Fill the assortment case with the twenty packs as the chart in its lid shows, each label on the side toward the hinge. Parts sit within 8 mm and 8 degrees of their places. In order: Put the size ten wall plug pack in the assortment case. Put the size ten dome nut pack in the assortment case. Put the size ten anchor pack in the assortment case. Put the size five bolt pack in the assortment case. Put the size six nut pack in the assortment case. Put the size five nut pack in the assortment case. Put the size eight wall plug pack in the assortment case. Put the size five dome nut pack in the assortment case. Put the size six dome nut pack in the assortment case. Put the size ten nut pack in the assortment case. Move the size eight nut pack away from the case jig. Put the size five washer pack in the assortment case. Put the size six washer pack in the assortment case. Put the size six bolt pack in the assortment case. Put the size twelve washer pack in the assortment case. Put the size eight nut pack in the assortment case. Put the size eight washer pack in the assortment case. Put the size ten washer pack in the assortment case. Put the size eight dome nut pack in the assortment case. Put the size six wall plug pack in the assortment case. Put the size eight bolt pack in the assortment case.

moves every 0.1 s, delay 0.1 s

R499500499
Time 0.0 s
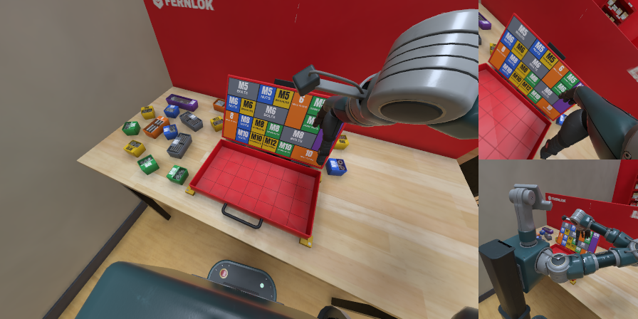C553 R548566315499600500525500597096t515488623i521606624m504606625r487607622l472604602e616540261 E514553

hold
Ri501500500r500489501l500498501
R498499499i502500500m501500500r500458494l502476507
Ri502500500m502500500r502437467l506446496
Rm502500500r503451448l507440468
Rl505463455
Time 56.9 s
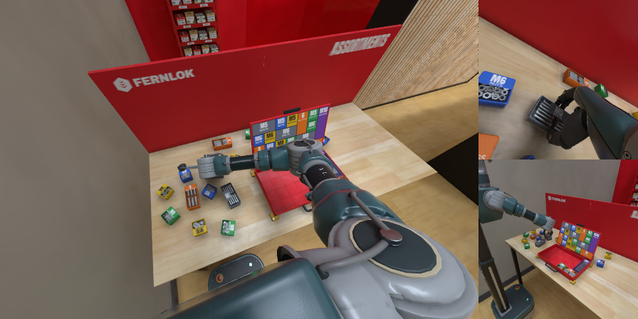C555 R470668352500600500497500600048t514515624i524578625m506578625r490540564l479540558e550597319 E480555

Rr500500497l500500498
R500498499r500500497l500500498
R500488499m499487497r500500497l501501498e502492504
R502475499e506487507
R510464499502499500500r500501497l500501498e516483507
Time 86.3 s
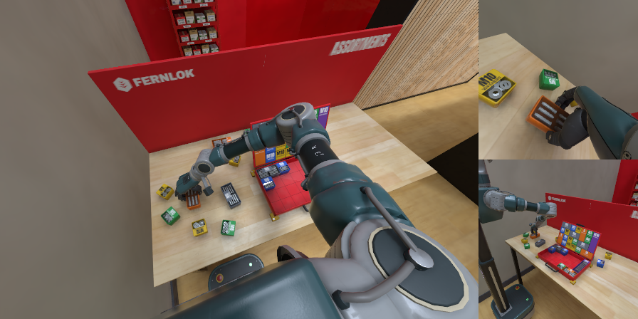C555 R449664320500600501404500470048t515514624i524577626m506577626r490540560l479540554e541575329 E480555

R536462497499499505500
R551474497498500505500r500501498l500501498
R560489497498500505500
R563498497498499505500e567504474
R563500496498499505500r499501499
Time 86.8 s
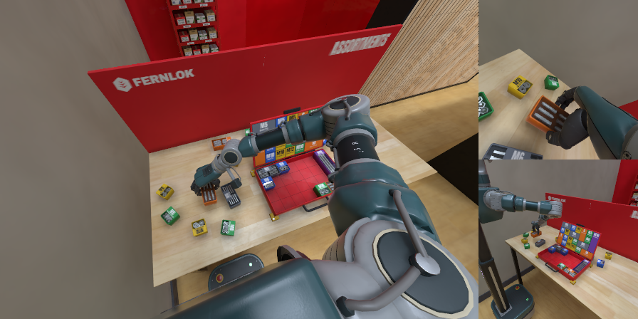C555 R472651319491600499405491470048t515514624i524577626m506577626r491542557l479541551e567567327 E480555

R562500497498500505500
R563501497498500504500
R563501497498499504500
R562500497498499505500
R562500497498499505500e535486461
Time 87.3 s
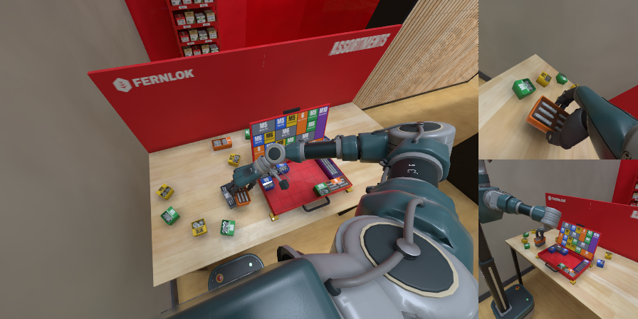C555 R506651318482598495407482469048t515514624i524577626m506577626r490542556l478541551e598568306 E480555

R563500498498499505500
R562501498498499505500
R560502497498499504500
R549503498499499503500
R534504499499499502500
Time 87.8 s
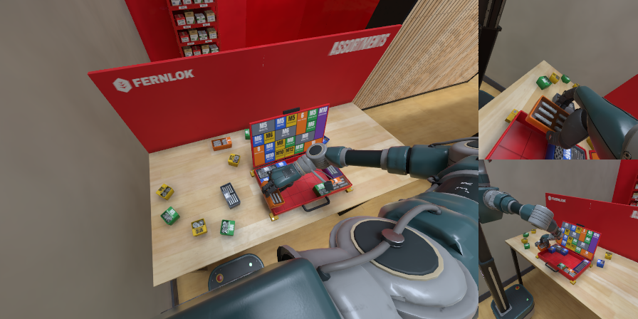C555 R539652317474596492409472469048t515514624i524577626m506577626r490542556l478541551e613560287 E480555

R517504499
R505502498500500500500
R499500498500500500500
hold
R499500499
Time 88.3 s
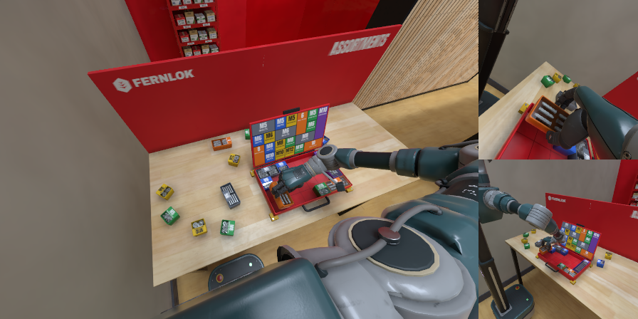C555 R546653316472595491410470469048t515514624i524577626m506577626r490542556l478541551e614559284 E480555

R499506499500499501500
R498513499
R498520499500499501500
R499522498
R498519498
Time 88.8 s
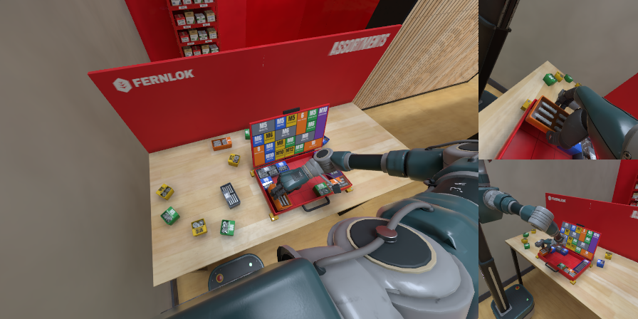C555 R545659317470595490411469468048t515514624i524577626m506577626r490542556l478541551e613562287 E480555

R497514497
R497509498
R498505498
R499502499
hold
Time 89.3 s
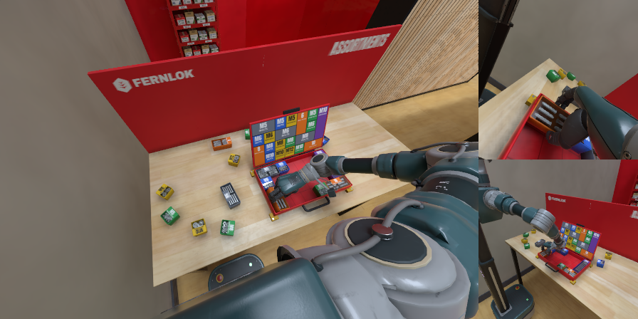C555 R544666316471595490411469468048t515514624i524577626m506577626r490542556l478541551e610566290 E480555

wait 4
R499498499
hold
hold
hold
R498499499t500510499i500495499m500495499
R498499498t501500500i500499500m500499500
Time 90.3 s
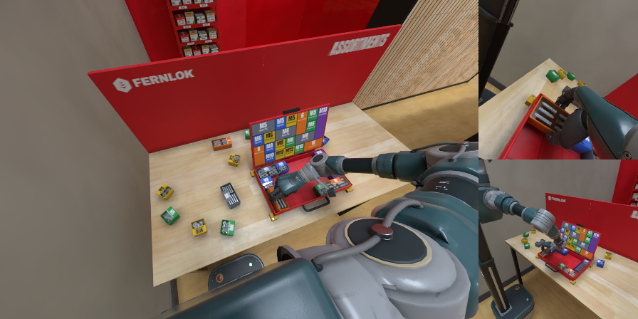C555 R544665316471595490411469468048t515514624i524577626m506577626r490542556l478541551e610566290 E480555

R497499498499500500500t500499500i500501500m500501500
R497499498t500499500i500502500m500502500
R495499498499500500500t500499500i500503500m500503500
R493498497499500500500t500498500i500503500m500503500
R492498496499500500500t500493500i500508500m500509500r500500503l500500502
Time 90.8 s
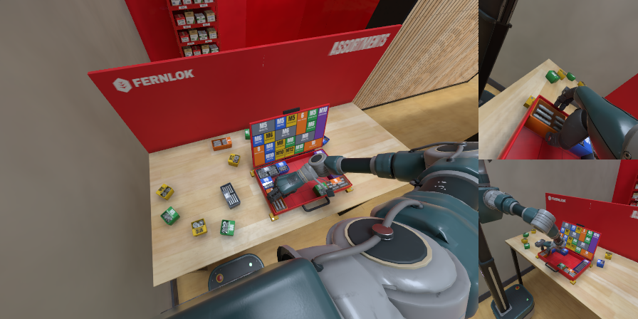C555 R543665316470595489411468468054t515511624i524580626m507580626r490542556l478541551e610567290 E480555

R491499496t500489500i500512500m500512500r500499504l500499503
R493499496499500500500t500492500r500497504l501498506e498499504
R495499497r500499505
Rr500500504l500500503
R499498498r500501503l500500502
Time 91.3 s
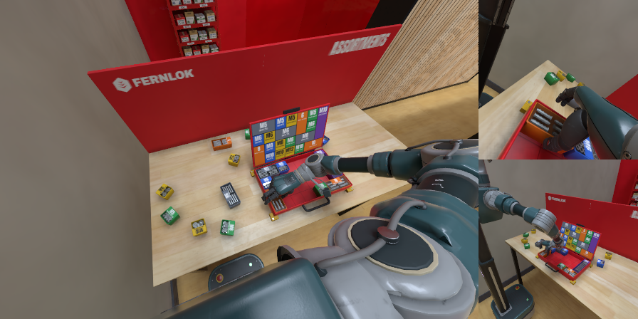C555 R539664315470595487411468469077t515500625i524592626m507592626r490540562l479539557e609566292 E480555

R501492499r500500502l500500502
R501485499500501500500r500500502
R492478496501503499500t500501500
R479475493502506498500r500500501
R463475488504509496500t500501500
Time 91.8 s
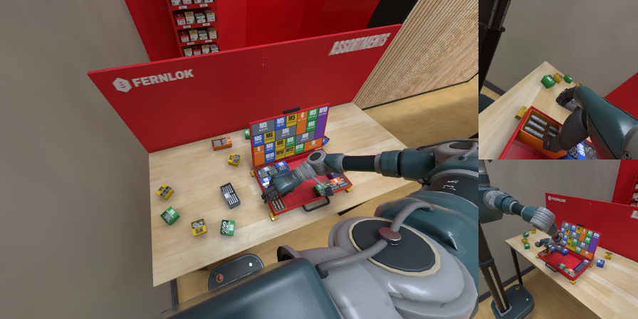C555 R537658314471595489409469471077t515500624i524592626m507592626r490541566l478540559e611563289 E480555

R451477485505509495500
R443480485504505494500
R440485488502501494500e482508529
R439490491501498494500
R440494493501497494500
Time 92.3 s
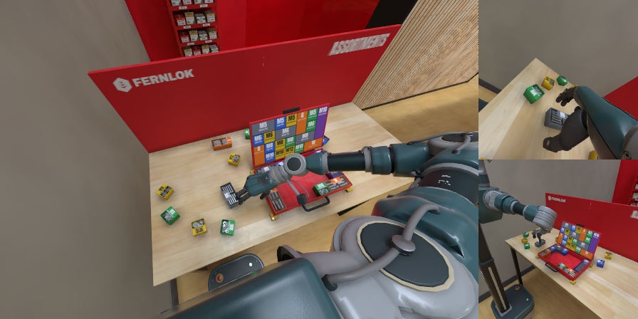C555 R510648309480598497405480478076t515501624i524592626m507592626r490540566l478540559e609563294 E480555

R450498493502499495500
R462500495502503497500
R470500495502505498500
R471501495503506499500
R470503495504508499500
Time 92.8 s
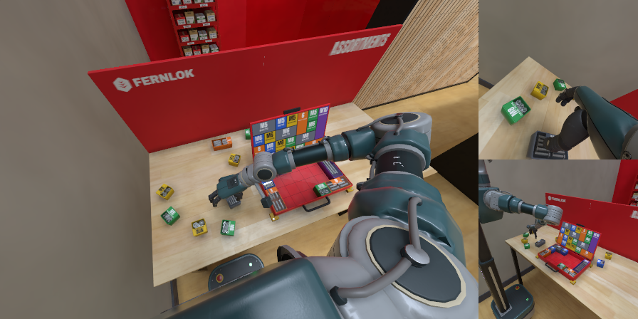C555 R488647306487599500403487479076t515501624i524592626m507592626r490540566l478540559e592567312 E480555

R469504495504511499500
R469503496505513499500
R467504495505514499500
R457508493507520498500
R446512491509527496500
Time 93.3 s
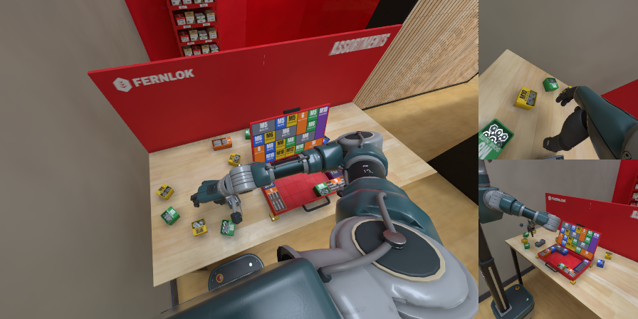C555 R471650305491599510400491500076t515501624i524592626m507592626r490540566l478540559e580584315 E480555

R440514489510532495500e420564487
R439516488510532494500e409554480
R439516487509530492500e406541473
R442516487507527491500e408528468
R453513490506520492500e426514472
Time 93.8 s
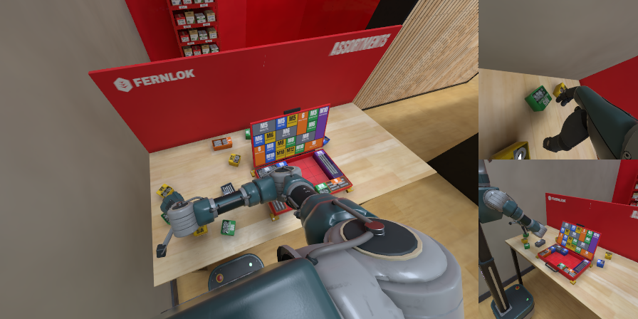C555 R441658300512596525414498551076t515501624i524592626m507592626r490540566l478540559e539614306 E480555

R467509493504513494500e448505479
R483504496502507497500
hold
hold
hold
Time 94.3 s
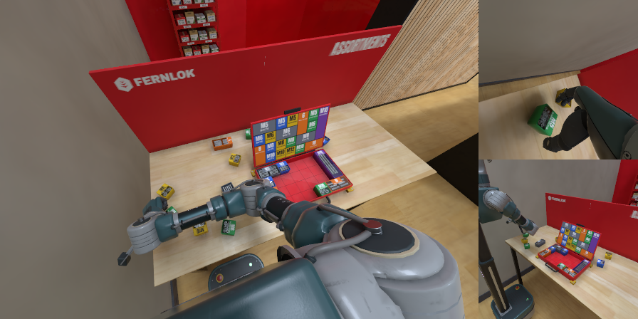C555 R429661298523594526424501565076t515501624i524592626m507592626r490540566l478540559e515618297 E480555

hold
hold
R500501499
hold
hold
R500500499
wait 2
R500513500t500505500i500496500m500495500
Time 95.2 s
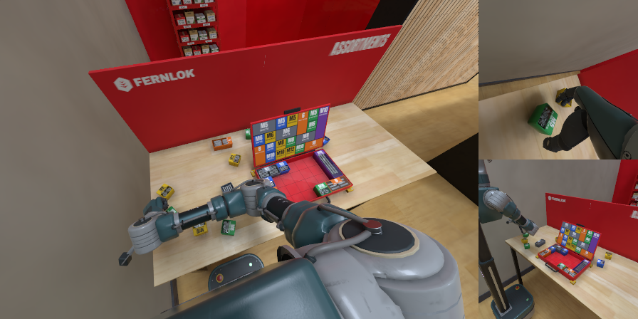C555 R429661298523594526424501565076t515501624i524592626m507592626r490540566l478540559e516618297 E480555

R501523500t500511500i500490500m500489500
R501522500t500511500i500489500m500488500
R500513499t500511500i500489500m500488500
Rt500510500i500488500m500487500
R500501499t500501500i500492500m500499499
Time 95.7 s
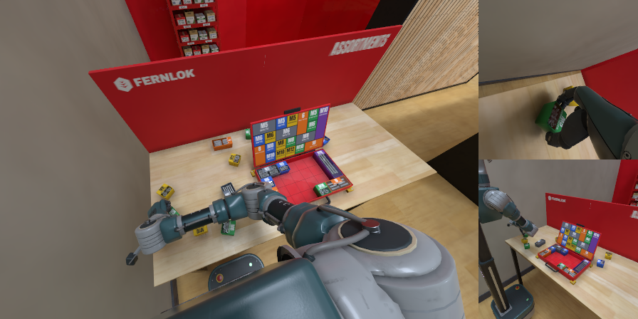C555 R430669298523594526424501565052t515513625i524580626m507579626r490540566l478540559e517619295 E480555

Rt501506499i500499499m500498498r500500499
Rt501515498i499498499m499495498r500500497l500500498
Rt501520497i499495499m499492498l501500497
Ri499493499r500500497
Rt501519497i499489498m500488497r500500497l501501498
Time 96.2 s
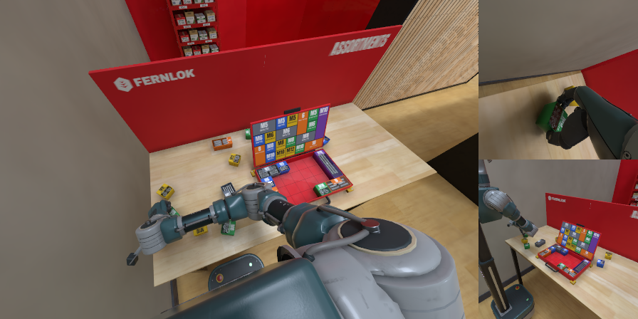C555 R430670298523594526424501565048t515514624i524578625m506578625r490540563l479540557e517620295 E480555

Rl501500498
R500500499r500500497l500500498
R500497499i499490499m500489498l500500498
R501484499500499500500r500501497l500500498
R503469501499497499500e502490513
R515460506499493498500r500501498l500501498e514486523
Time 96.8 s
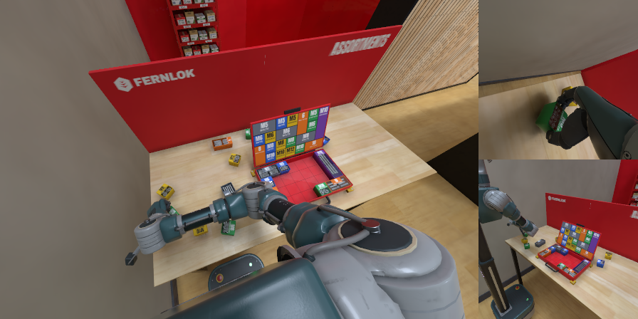C555 R430665298523594526423501564048t515514624i523577625m506577626r490541558l479540553e517619296 E480555

R531460513498489497500e530484530
R546473519498487497500e549485530
R554487522498487497500r500501499l500501499e561484526
R558496523498487496500e567481520
R558498524498487496500e569476515
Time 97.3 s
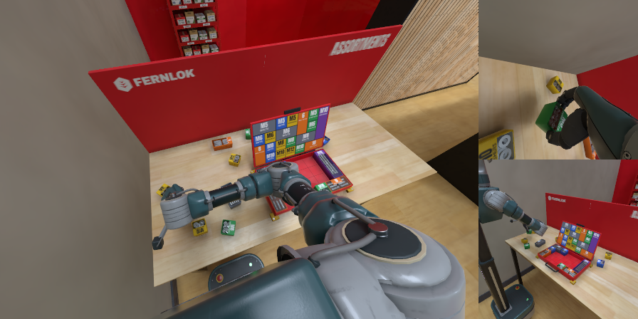C555 R450652307522594528412507547048t515514624i523577625m506577626r490542556l478542551e536611309 E480555

R557499524499488496500e569471510
R557500523499488496500e568467504
R557500523499487496500e566463499
R557500523499487496500
R557499524499488496500
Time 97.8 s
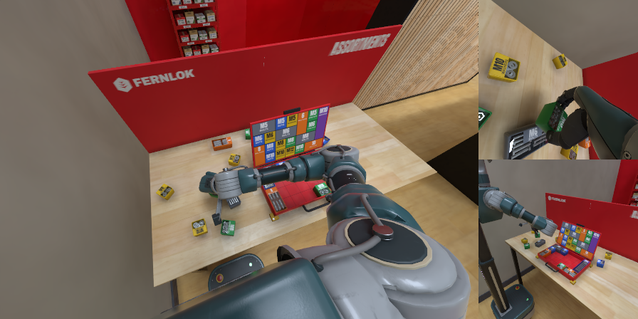C555 R481651320521593531404514524048t515514624i523577625m506577626r490542556l478542551e572596313 E480555

R557499523499488496500
R557499524499487496500
R557499524500487496500
R556499524500487496500
R557500524500488495500
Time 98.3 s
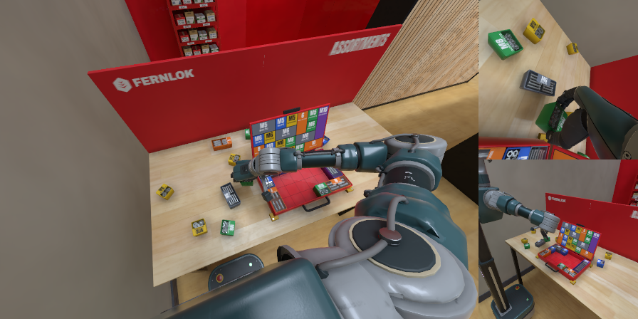C555 R512651334520592535402521501048t515514624i523577625m506577626r490542556l478542551e599575303 E480555

R557500524500488495500
R557499523501487496500
R557499523501487496500
R557499523501487496500
R557499523501488496500
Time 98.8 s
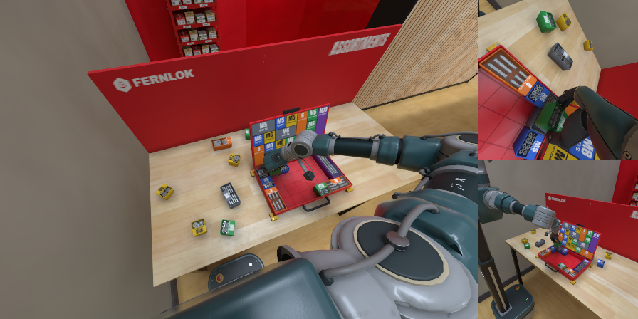C555 R543651347518590540406528480048t515514624i523577625m506577626r490542556l478542551e610562291 E480555

R557500523501490496500
R557499523
R556499523500498499500
R556500523
R554501523
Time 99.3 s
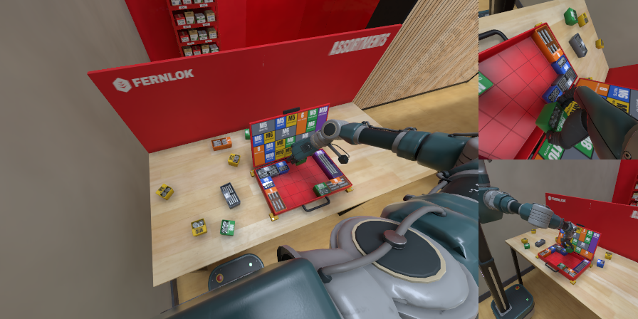C555 R574651360517589542410532469048t515514624i523577625m506577626r490542556l478542551e614558286 E480555

R544504518
R530506512t500520497r499501500
R514505505e496502508
hold
R499498499
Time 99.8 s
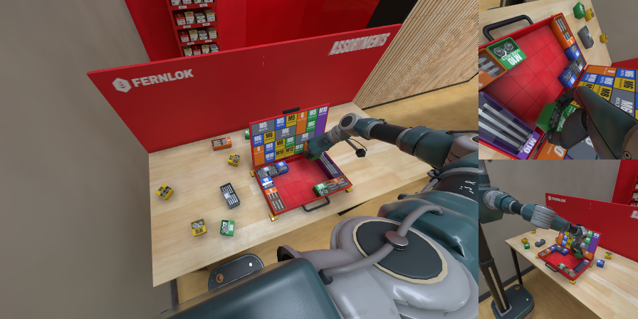C555 R592653368517589542410532469048t515514624i523577625m506577626r490543556l478542551e612560288 E480555

hold
R500500498
R499506497500499499500
R499514496
R499520498
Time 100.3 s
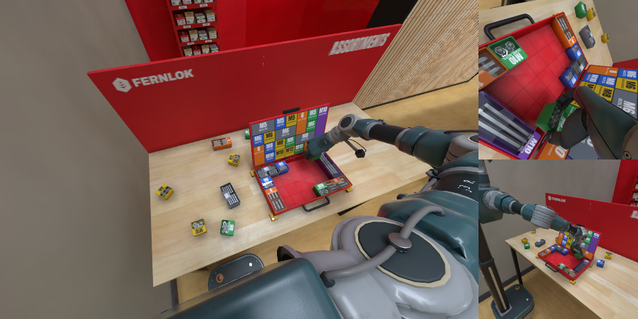C555 R592655367517589542411533468048t515514624i523577625m506577626r490543556l478542551e612560289 E480555

R500521500
R501518501
R501514501
R500508501
R500504500
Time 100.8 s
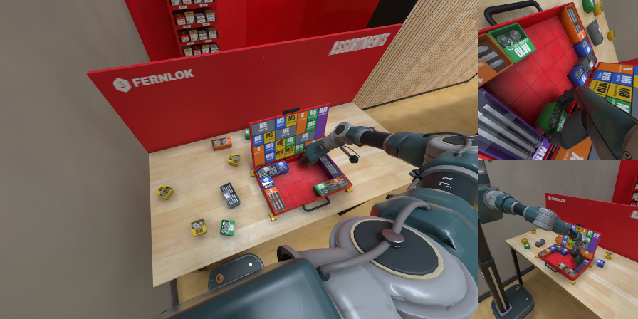C555 R592665368517589542411533468048t515514624i523577625m506577626r490543556l478542551e609565293 E480555

hold
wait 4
R499498498
R499497498
hold
hold
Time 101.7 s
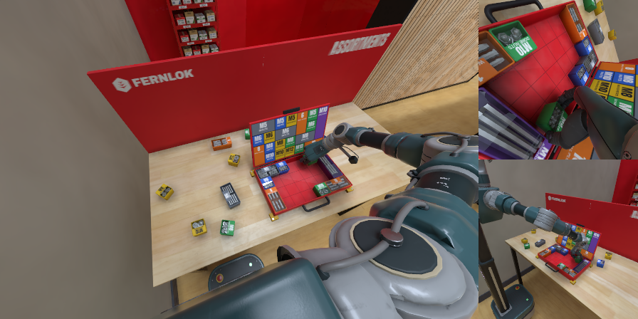C555 R593666368518589542411533468048t515514624i523577625m506577626r490543556l478542551e608565293 E480555

hold
R500499499t500510499i500495500m500494499
Rt501500500i500499500m500499500
R501498499t500499500i500501500m500501500
R503498500t500498500i500501500m500501500
R505498501t500497500i500502500m500502500
R506498501t500498500i500502500m500502500
R506497501t500493500i500508500m500509500r500498503l500499503
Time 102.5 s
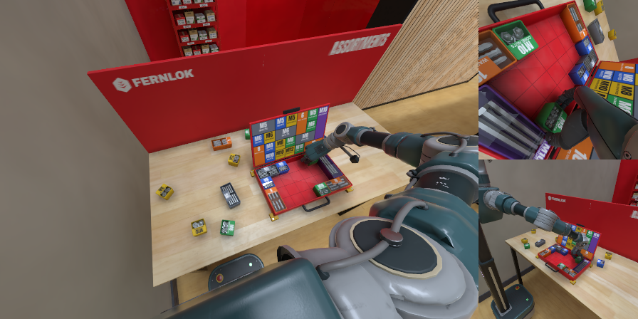C555 R594665369518589542411533468054t515511624i524580626m507579626r490543556l478542551e608566294 E480555

R507497501500501500500t500490500i500512499m500512499r500497504
R506498501t500493500i500511499r500498506l501498506
R504499501m500504499r500500504l501499503
R502499500i499500500r500500503l500500503
R500497499i500498500r500500502l500500502
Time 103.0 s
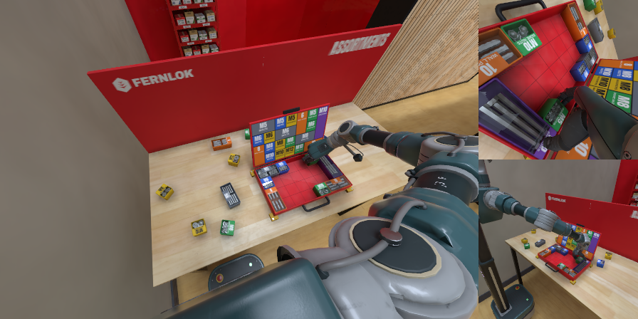C555 R598665370518589542411533469076t515502624i524594625m507592625r490540562l478540556e608566294 E480555

R498491497i500497500r500500502
R497486497r500500502
R497489498i500498501r500500502l501500501
Ri500498501
Ri500499500
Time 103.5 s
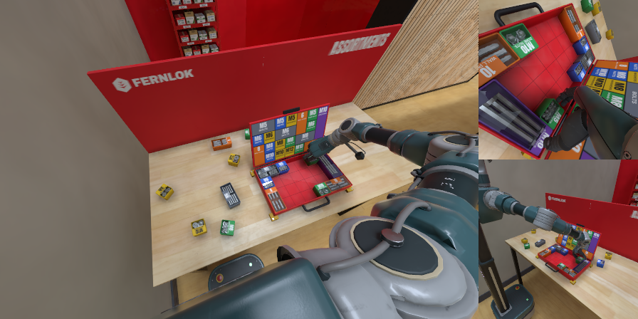C555 R597661370518589542411533469075t515502624i524592625m507592625r490540565l478540559e609564293 E480555

Rl500499501
R499496498t500498500i500503500m500502500
R496485497i500504500
R492472495t500498500i500502500
R485460493
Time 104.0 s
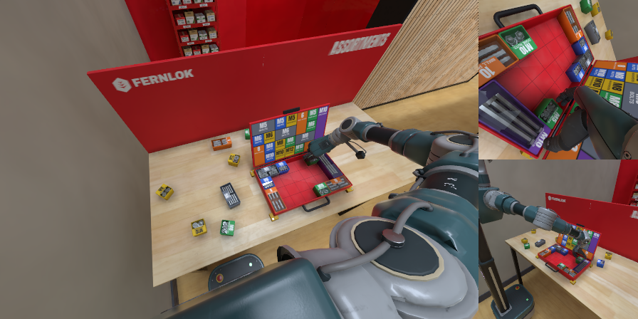C555 R597659370518589542411533469078t515500624i524594625m507593625r490540566l478539560e610563291 E480555

R480452492
R477449491
R476449491
R476449491
R476449491
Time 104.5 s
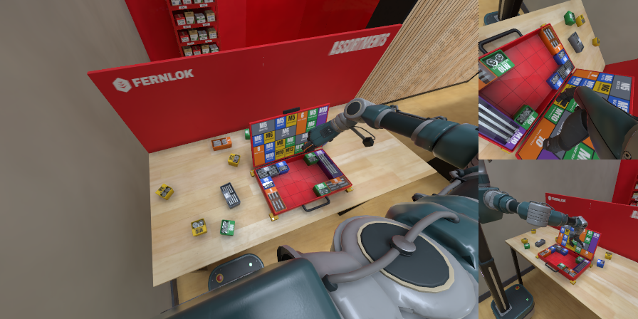C555 R587634366518589542411533469079t515500624i524594625m507594625r490540566l478539560e615554283 E480555

R476450491
R476450491
R476450491
R477451491
R481460493
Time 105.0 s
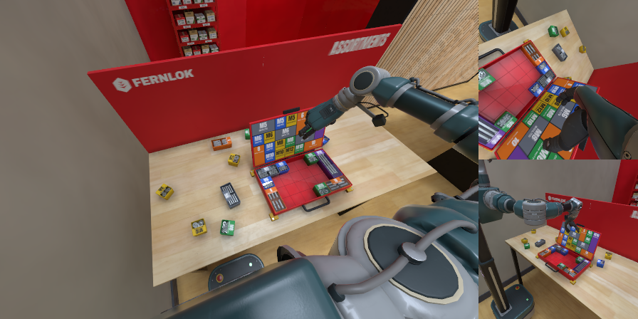C555 R574608362517589542410532469079t515500624i524594625m507594625r490540566l478539560e617551279 E480555

R486471494
R492485497
R497495498
hold
hold
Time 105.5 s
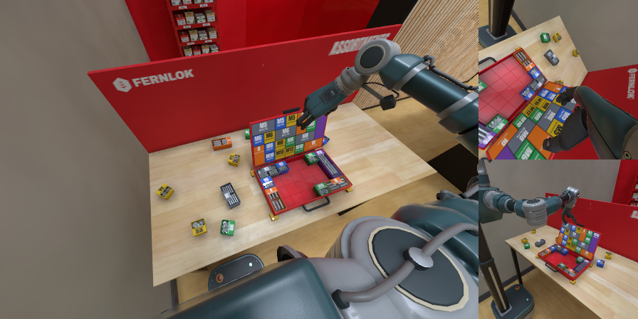C555 R568595360517589542410532469079t515500624i524594625m507594625r490540566l478539560e617551280 E480555

hold
hold
hold
R498500498
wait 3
B500498502
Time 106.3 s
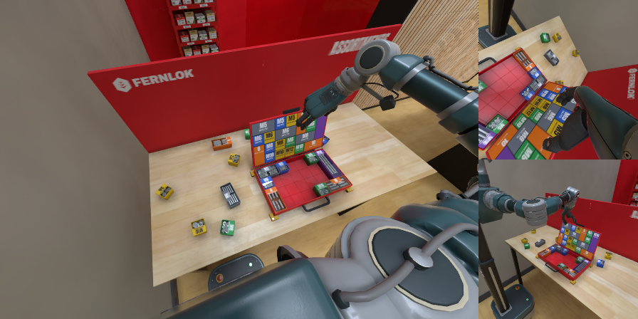C555 R568595360517589542410532469079t515500624i524594625m507594625r490540566l478539560e617551280 E480555

B499495507
B499490515
B498484523
B498478531
B497473537
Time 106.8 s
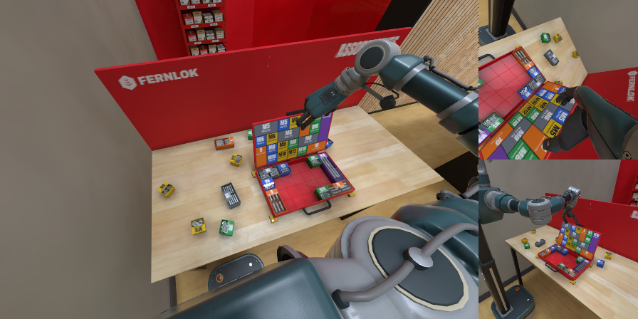C555 R568595360517589542410532469079t515500624i524594625m507594625r490540566l478539560e617551279 E480555

B497469544
B497465550
B497462555
B497459559
B497456562
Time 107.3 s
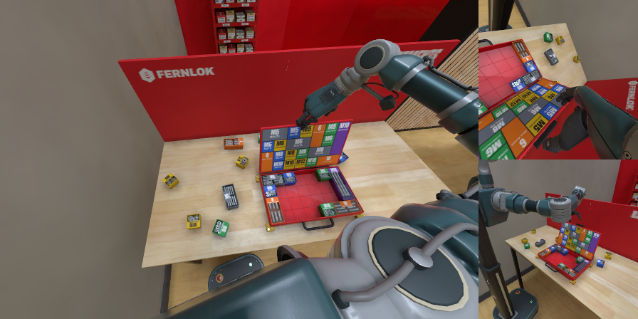C555 R568595360517589542410532469079t515500624i524594625m507594625r490540566l478539560e616551277 E480555

B497454565
B497453567
B497453568
B497453567
B497454566
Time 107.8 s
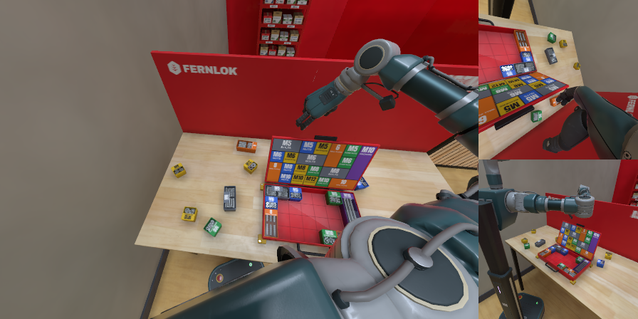C555 R568595360517589542410532469079t515500624i524594625m507594625r490540566l478539560e615551277 E480555

B497455564
B496457561
B496460557
B497464552
B498468547
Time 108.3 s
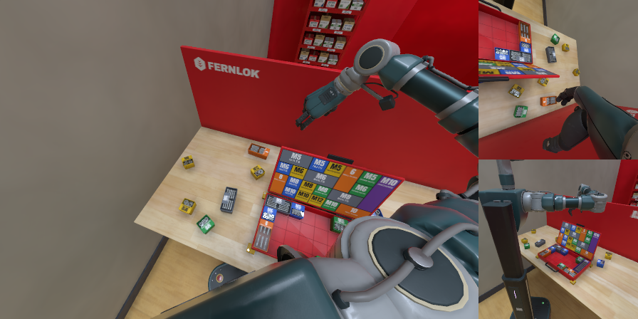C555 R567595360517589542410532469079t515500624i524594625m507594625r490540566l478539560e615551277 E480555

B498472541
B497476534
B498481527
B498487519
B499492511
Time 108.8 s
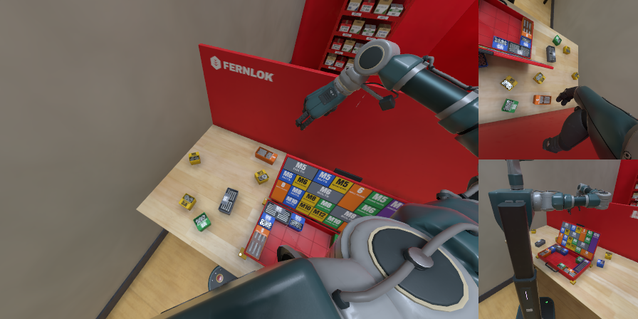C555 R567595360517589542410532469079t515500624i524594625m507594625r490540566l478539560e616551279 E480555

hold
hold
hold
hold
hold
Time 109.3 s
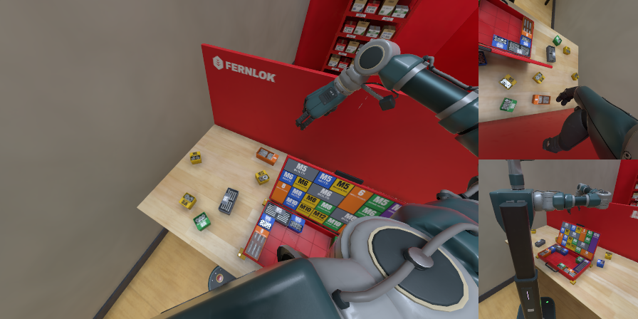C555 R568595360517589542410532469079t515500624i524594625m507594625r490540566l478539560e617551280 E480555

R503515498
R505531498499502500500
R506545498496511502500
R507553499493521505500
R509557499490528507500
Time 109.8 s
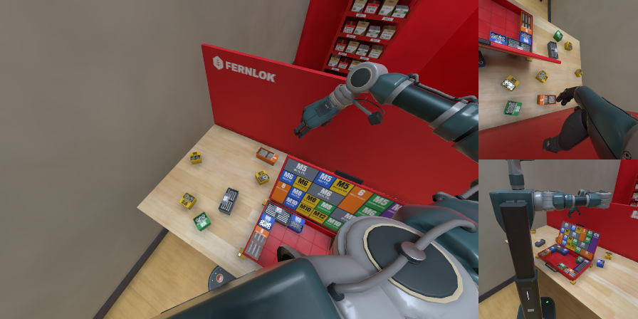C555 R570610360520591536407529478079t515500624i524594625m507594625r490540566l478539560e617551279 E480555

R509557499490531509500
R510558499491532510500
R510558499491531511500
R511559499493531513500
R510558499494530513500
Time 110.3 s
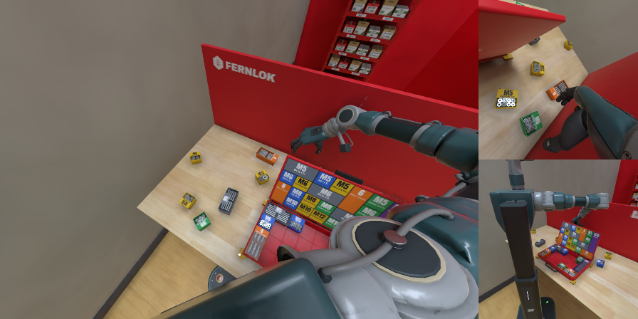C555 R576642359514599508405512528079t515500624i524594625m507594625r490540566l478539560e616554282 E480555

R509548499496525510500
R505534499498518507500
R502517498500510504500
hold
R499499499
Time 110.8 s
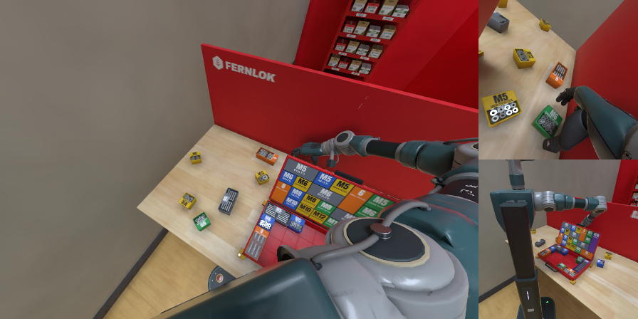C555 R579661359501600500419501558079t515500624i524594625m507594625r490540566l478539560e613560285 E480555

hold
R499501499t500503500i500497500m500497500
R499509498500500500500t500508500i500491500m500491500
R500517498t500512500i500488500m500488500
R500516498t500512500i500488500m500488500
